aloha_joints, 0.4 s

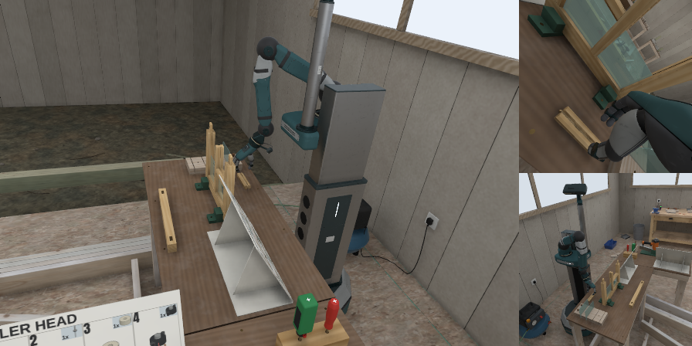R joints -69 55 135 -41 -23, 190 339 81, 20 -15 -97, 4 99 -14, 44, tips 15 17 125, 21 77 126, 4 77 125. Torso joints 770. Base. Camera -1253 893 929, 80 -35 -49, -36 -93 9
[-1.203, 0.958, 2.356, -0.711, -0.410, 0.46, 0.015, 0.017, 0.125, 0.021, 0.077, 0.126, 0.004, 0.077, 0.125, 0.770, 0.000, 0.000, 0.000]

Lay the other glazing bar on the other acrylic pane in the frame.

[-1.204, 1.037, 2.316, -0.752, -0.409, 0.46, 0.015, 0.017, 0.125, 0.021, 0.077, 0.126, 0.004, 0.077, 0.126, 0.770, 0.000, 0.000, 0.000]
